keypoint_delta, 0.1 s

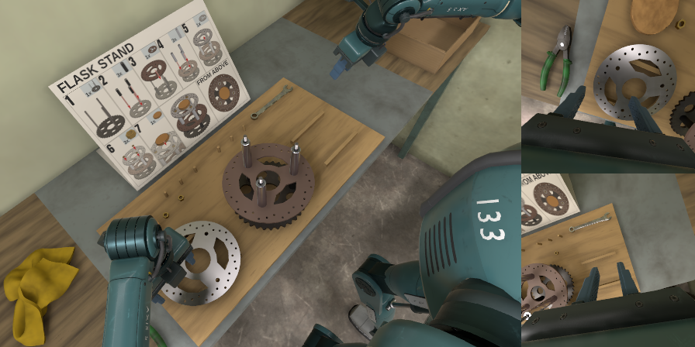R 167 512 594, -25 93 27, 74 1 67, 32. L -188 638 163, 1 100 0, 56 0 83, 78. Base. Camera 724, -3 85 53, 100 3 0

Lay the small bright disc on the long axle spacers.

R500500500 L499511501 B500500500
